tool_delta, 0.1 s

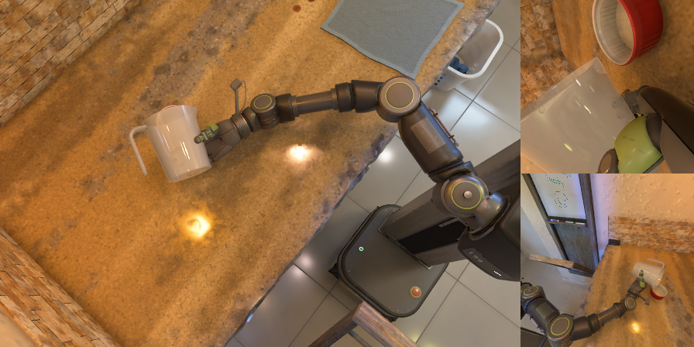R -176 858 327, -61 -53 -59, -62 78 -7, 83, tips 15 -10 110, 25 107 106, 6 106 113, -11 104 109, -29 96 92. Camera 969, 0 96 30, 100 0 0

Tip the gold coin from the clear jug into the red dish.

R500499500500500500500t498511501i500489504m500493502r500495502l500500500
